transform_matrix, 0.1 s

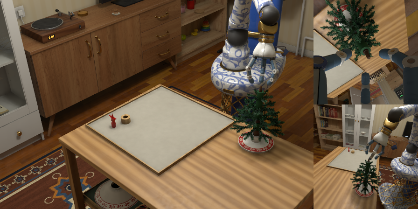R 513 296 301, 37 7 -93, 90 22 38, 58, tips 0 -38 147, 32 18 147, -32 18 147. Base. Camera 1951 726 1123, -71 -46 -53, -51 86 -5
matrix: -0.229 0.900 0.372 0.513 0.973 0.218 0.073 0.296 -0.015 0.378 -0.926 0.301; gripper: 0.058; thumb: 0.000 -0.038 0.147; index: 0.032 0.018 0.147; middle: -0.032 0.018 0.147
base: 0.000 0.000 0.000

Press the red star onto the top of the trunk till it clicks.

matrix: -0.241 0.898 0.367 0.517 0.970 0.234 0.062 0.272 -0.030 0.371 -0.928 0.319; gripper: 0.059; thumb: 0.000 -0.038 0.146; index: 0.033 0.019 0.147
